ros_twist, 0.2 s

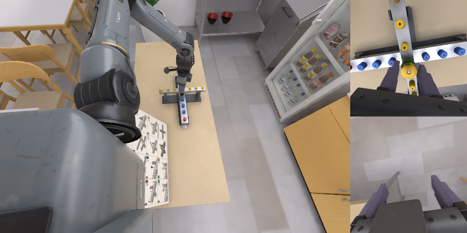R 520 -214 964, 21 0 -98, 0 -100 0, 94. L 254 584 982, 0 0 -100, 36 93 0, 39. Base. Head 85 65. Camera 165 61 1692, 4 43 -90, 100 -9 0

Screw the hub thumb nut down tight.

right_twist: {linear: {x: 0.000, y: 0.000, z: 0.000}, angular: {x: 0.00, y: 0.00, z: 0.00}}
right_gripper: {position: 0.094}
left_twist: {linear: {x: 0.002, y: 0.000, z: -0.001}, angular: {x: 0.00, y: 0.00, z: 2.04}}
left_gripper: {position: 0.039}
cmd_vel: {linear: {x: 0.000, y: 0.000}, angular: {z: 0.00}}
head: {pan: 0.00, tilt: 0.00}
